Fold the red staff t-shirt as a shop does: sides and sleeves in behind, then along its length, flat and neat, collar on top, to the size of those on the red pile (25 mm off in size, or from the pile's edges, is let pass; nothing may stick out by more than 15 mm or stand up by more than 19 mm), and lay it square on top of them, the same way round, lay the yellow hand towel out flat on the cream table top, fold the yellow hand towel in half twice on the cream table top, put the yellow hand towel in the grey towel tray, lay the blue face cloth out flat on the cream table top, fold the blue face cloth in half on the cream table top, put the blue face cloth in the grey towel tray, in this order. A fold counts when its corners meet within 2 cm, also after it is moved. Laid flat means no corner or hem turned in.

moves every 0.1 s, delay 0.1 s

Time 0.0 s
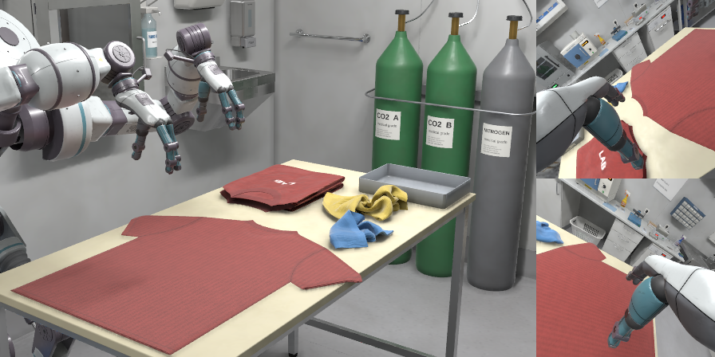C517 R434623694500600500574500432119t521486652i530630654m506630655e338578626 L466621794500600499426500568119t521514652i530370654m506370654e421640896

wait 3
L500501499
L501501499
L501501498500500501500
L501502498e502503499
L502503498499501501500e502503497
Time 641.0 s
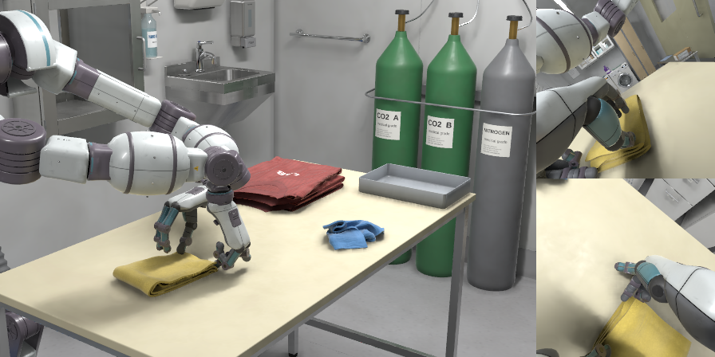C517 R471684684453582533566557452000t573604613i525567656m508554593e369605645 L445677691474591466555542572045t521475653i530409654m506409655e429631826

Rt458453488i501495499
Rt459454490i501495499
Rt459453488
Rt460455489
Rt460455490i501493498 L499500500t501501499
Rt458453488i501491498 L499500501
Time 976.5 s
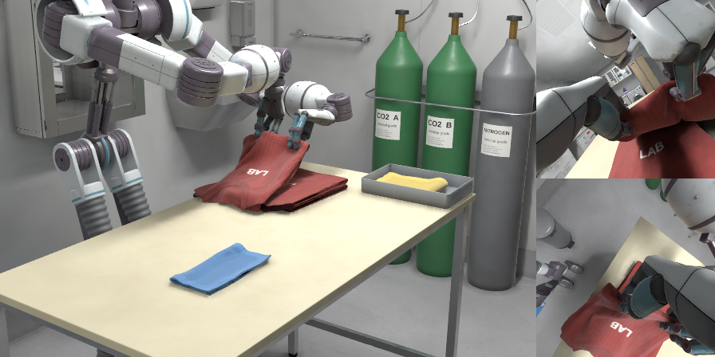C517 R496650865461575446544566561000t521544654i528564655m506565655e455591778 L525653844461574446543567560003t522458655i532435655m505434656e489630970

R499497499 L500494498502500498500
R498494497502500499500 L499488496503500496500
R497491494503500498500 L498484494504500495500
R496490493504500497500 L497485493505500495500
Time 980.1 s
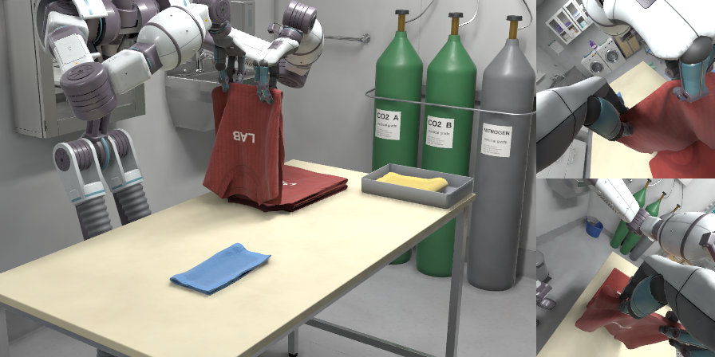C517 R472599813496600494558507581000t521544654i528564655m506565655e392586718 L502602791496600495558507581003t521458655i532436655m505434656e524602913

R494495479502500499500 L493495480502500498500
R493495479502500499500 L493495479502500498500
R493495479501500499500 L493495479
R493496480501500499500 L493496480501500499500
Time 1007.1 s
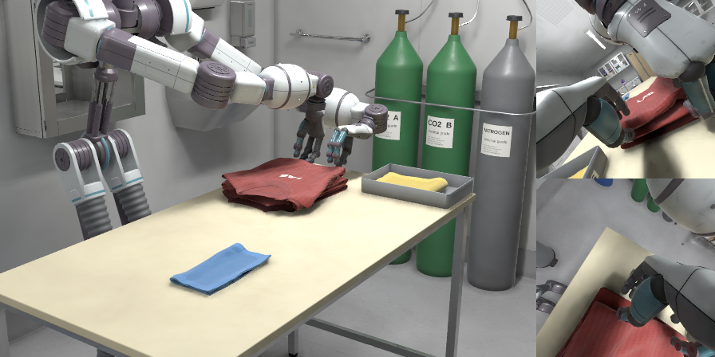C517 R530671882460581458547558567031t521532653i530583654m506583654e462598807 L560670860466580451546560565030t522467653i530416654m505416655e501626956

R498487502502498494500 L502486503505499496500
R498486501502498494500 L502486503506499496500
R499486501503498494500e498493484 L501486502506498497500
R499487499503499495500 L500487501505498497500
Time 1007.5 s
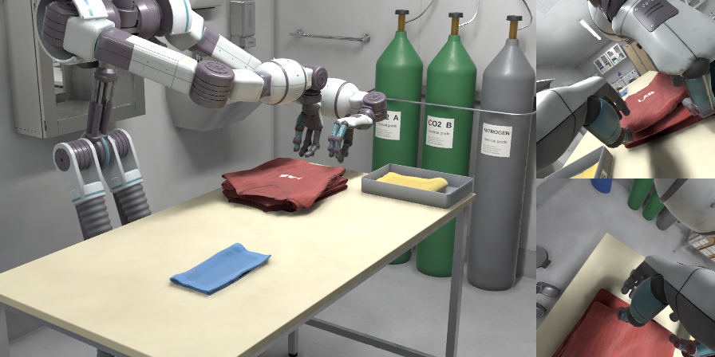C517 R530666883468586460550551570031t521532653i530583654m506583654e462597801 L561665861471586457548552571030t522467653i530416654m505416655e502621961

R498486498504500495500 L501487500505497497500
R497487496504501496500 L501488498506496497500
R497486493504502495500 L502488498506494497500
R497485490505503495500 L501488497506492497500
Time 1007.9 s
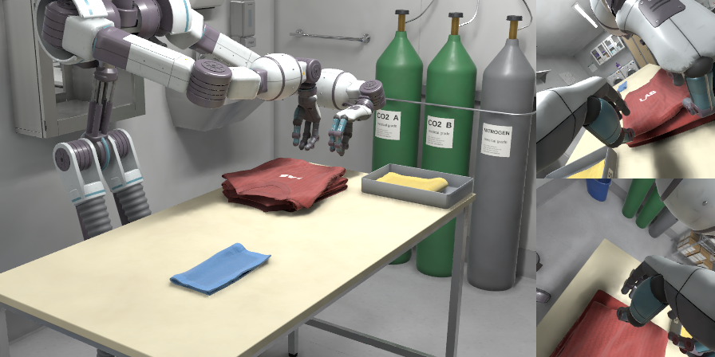C517 R529660882475590464553543573031t521532653i530583654m506583654e460595794 L562659862477590464547543577030t522467653i530416654m505416655e502617965

R495485488506504495500 L502488497506491497500
R494484486506505495500 L502487495506489498500e500485515
R494484484505505495500e488499471 L503488495507488498500
R493485483505506496500e488492469 L503488495507488497500
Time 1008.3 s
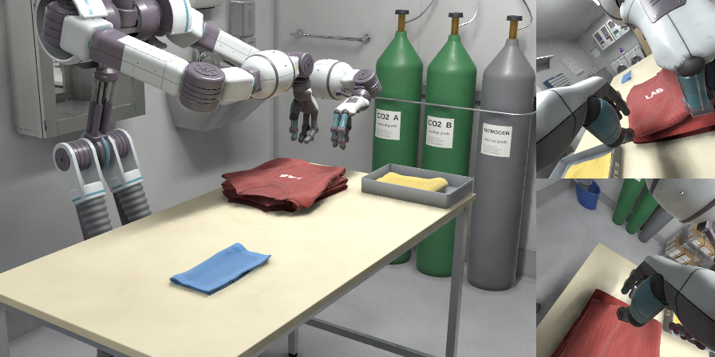C517 R528653878481594473561533572031t521532653i530583654m506583654e456596782 L563654860485594470537533587030t522467653i530416654m505416655e502611971

R493485482506506496500e486493468 L503488495506487497500
R492486479506507496500e483499468 L503489495506486498500
R491487478506507496500e481503470 L503490495506487498500
R492487478505507496500 L503489495506487498500
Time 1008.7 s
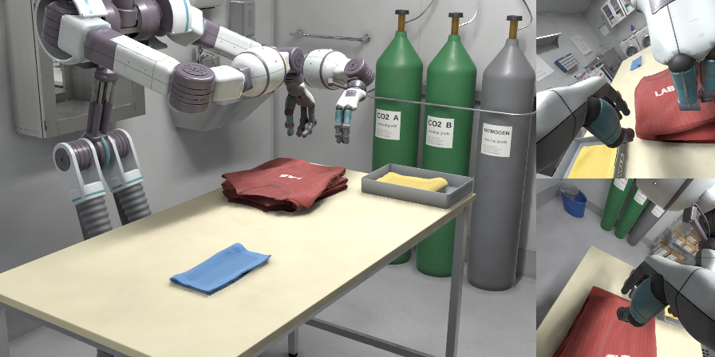C517 R525647870486597483569522568031t521532653i530583654m506583654e449594768 L565649858493597479520522595030t522467653i530416654m505416655e502605976

R492488477504507496500 L503489496506487498500
R491491477504507497500 L502491497505488499500
R491492477504507497500 L501491496504490499500
R491494476503507498500 L500492496504491499500
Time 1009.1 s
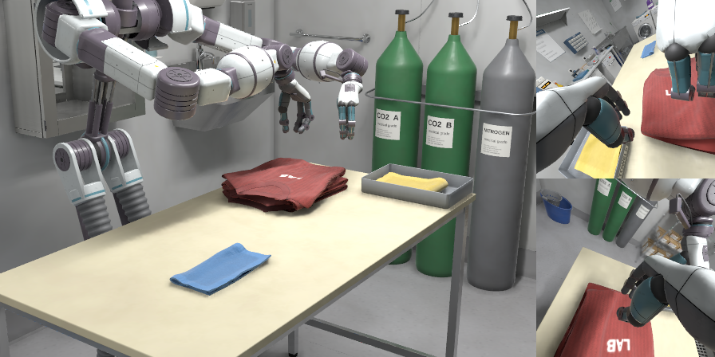C517 R521642860491599491577513562031t521532653i530583654m506583654e440595756 L566645857499599487502513599030t522467653i530416654m505416655e503599979

R490496473502507498500 L499493497504491500500
R489496469502508498500 L497492496503492500500
R488497466502509499500e473499474 L495492494502493500500
R486497461501509499500 L492492492502493500500
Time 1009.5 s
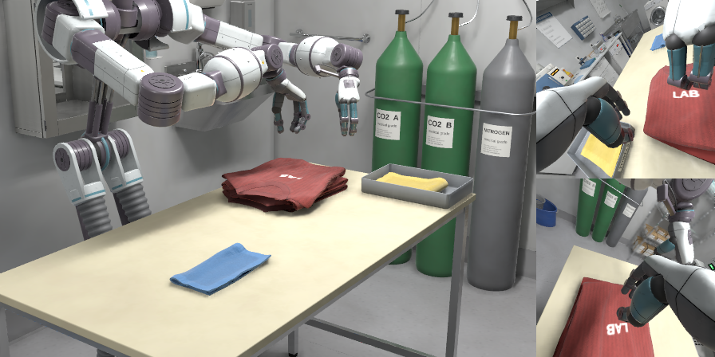C517 R517639849494600496584507553031t521532653i530583654m506583654e430598746 L566641856500600492489508599030t522467653i530416654m505416655e504597979

R485497456501510498500 L491493491502493500500
R484499454501510498500 L490494490502493500500
R483498453500510498500 L489493489502493501500
R484497454500510498500e462496475 L490493489502494501500
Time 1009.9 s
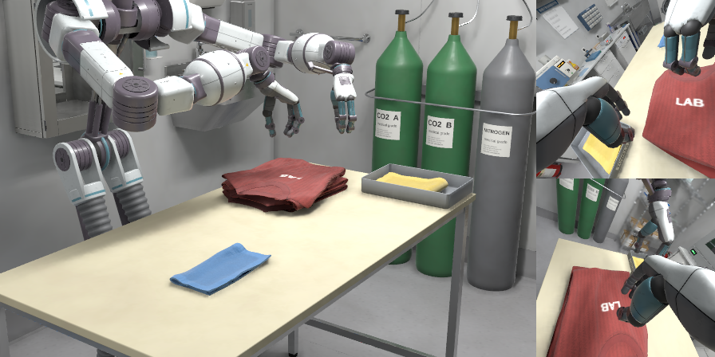C517 R511638831496600499591504540031t521532653i530583654m506583654e415598734 L562638852501600495478505597030t522467653i530416654m505416655e505596979

R485498456500509499500e463495477 L490494489502495500500
R487499461500508499500e467496481 L490495490502495500500
R488500467500507499500 L491496491502496500500
R491500476500505500500 L494498494501497500500
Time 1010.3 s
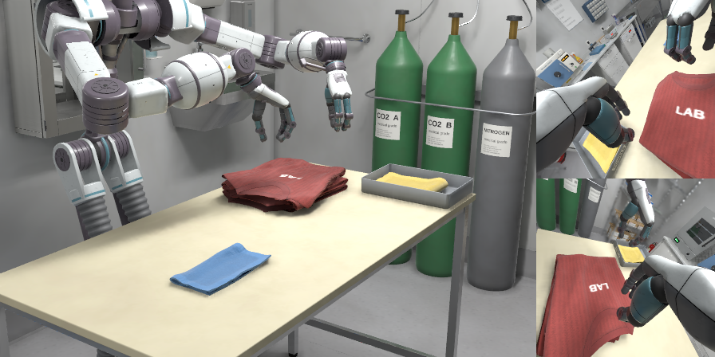C517 R504637810499600500597501526031t521532653i530583654m506583654e396596722 L557635847500600499469501595030t522467653i530416654m505416655e507597976

R495499484500503500500 L496498496
R499499493
L500500500500500501500
hold
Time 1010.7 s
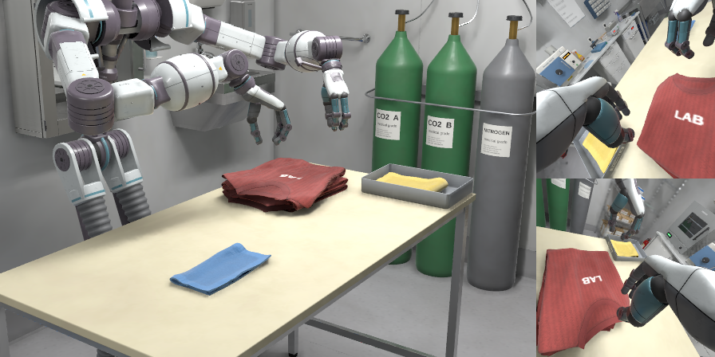C517 R502637804500600500598500522031t521532653i530583654m506583654e392596721 L556635845500600499467501594030t522467653i530416654m505416655e507597975

R500500500
hold
R498501500 L498501501500502500500
R498502502500498500500 L495502503500503500500
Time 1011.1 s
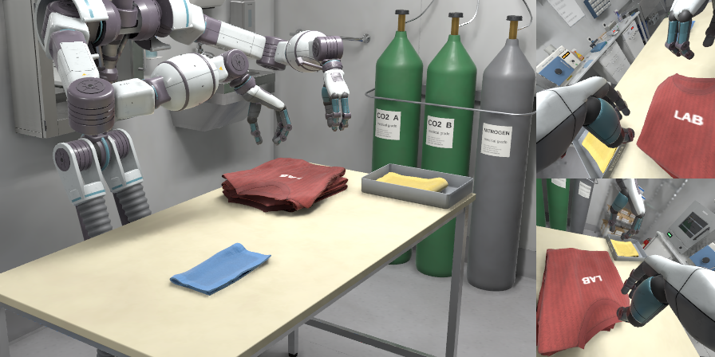C517 R502637804500600500598501522031t521532653i530583654m506583654e392596721 L556635845500600499467500594030t522467653i530416654m505416655e507597975

R497502504500496500500 L490503506500506500500
R495503505500494499500 L486504508500509500500
R493504506500492499500 L481506510500512500500
R491505507500491500500 L478507512500514500500
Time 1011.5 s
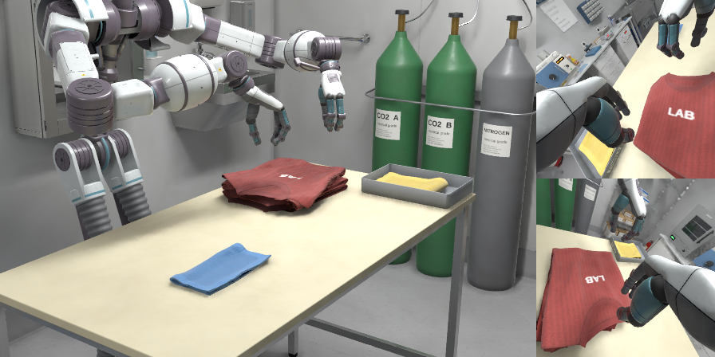C517 R500638805500600500596500527031t521532653i530583654m506583654e391596721 L552636848500600499475501597030t522467653i530416654m505416655e506596978

R490506508501490500500 L476508513500516500500
R490507509501488500500 L475510514500517501500
R489508510501488500500 L474510515500517501500e493489514
R489508510500488500500 L473510515500517501500
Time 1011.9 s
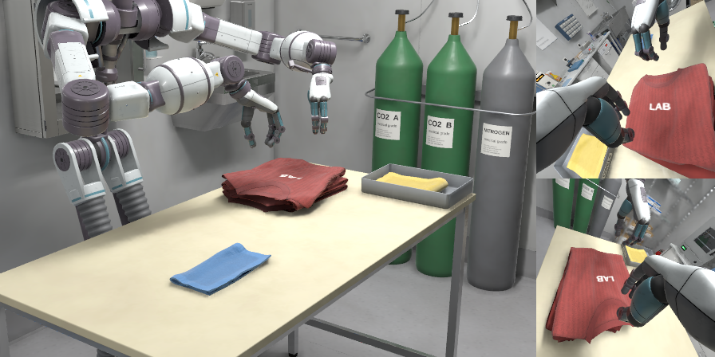C517 R496641809501600500591499542031t521532653i530583654m506583654e389597720 L541640853500600499498501600030t522467653i530416654m505416655e502593984

R488509510500488500500 L473511515500518501500
R488510510501488500500 L473512515500517501500
R489509510501489500500 L476512514500516501500
R490509510500490500500e500499499 L477512513500515501500
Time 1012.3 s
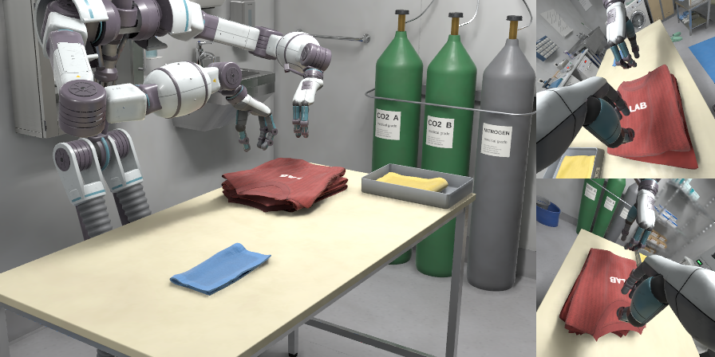C517 R491644813501600501582499558031t521532653i530583654m506583654e387598720 L530644859500600499524501597030t522467653i530416654m505416655e499589989

R491509509500491500500 L481512511500512501500
R492509508500492500500 L484512509500510500500
R492510508500492500500 L486512507500508500500
R492511509501493500500 L488513506500507501500
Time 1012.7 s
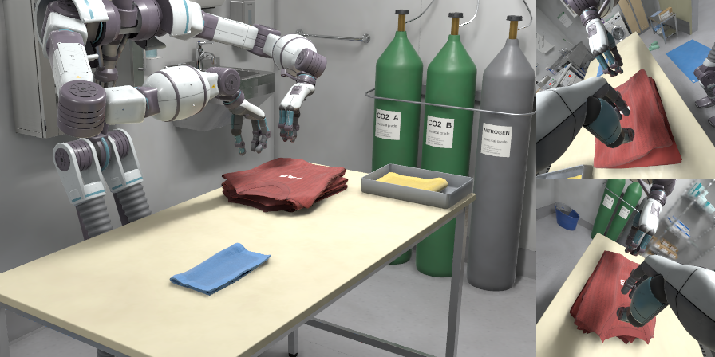C517 R487648817502600501573498569031t521532653i530583654m506583654e386598720 L521649864500600499542501591030t522467653i530416654m505416655e497588992

R493511509501494500500 L489514506500507501500
R492512509500494501500 L489516506500506500500
R492513509500494501500 L490517506500506500500
R493514509500495500500 L491517506501505500500
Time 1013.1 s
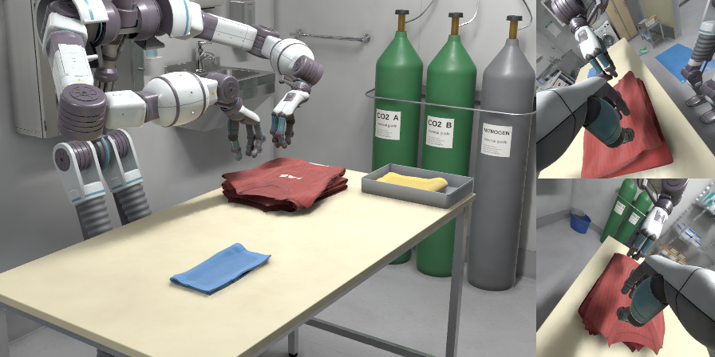C517 R484653821501600501565498576031t521532653i530583654m506583654e386600720 L516656867500600498551502586030t522467653i530416654m505416655e496589993

R494514508500496500500 L492517504501504500500
R495513507500496500500 L493515503500504500500
R496513505500497500500 L495514503
R497513503500498500500 L497512502500502500500
